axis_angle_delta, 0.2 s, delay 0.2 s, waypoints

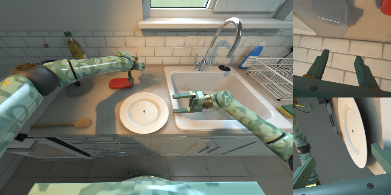R 430 -146 996, 5 97 -22, 0 -22 -98, 110. L 713 43 1038, 77 -30 -57, 37 93 0, 51. Camera 138 -1 1389, 65 0 -76, -1 -100 0

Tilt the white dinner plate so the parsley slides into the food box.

right position: 0.2 4.1 -1.1
left position: 0.0 0.0 0.0
